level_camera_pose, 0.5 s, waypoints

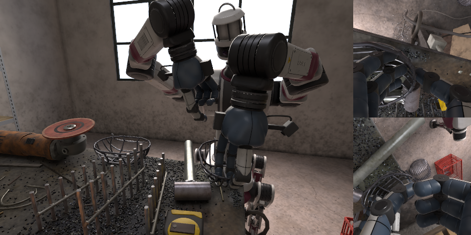R 63 137 484, 31 94 14, 54 -29 79, 0, tips 0 0 146, 23 11 109, 0 12 108, -23 11 109. L 105 229 340, -12 99 -4, -6 -5 -100, 7, tips 0 10 138, 23 -30 147, 0 -15 147, -23 -22 145. Camera 266, 0 28 96, 100 1 0
R516534371531594514554471579000t500500500i500500500m500500500r500500500 L526557335488599496494495400007t500500500i500500500m500500500r500500500

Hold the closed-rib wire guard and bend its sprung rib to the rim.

L526558334488599494493494400012t500515498i500492501m500510499r500487501
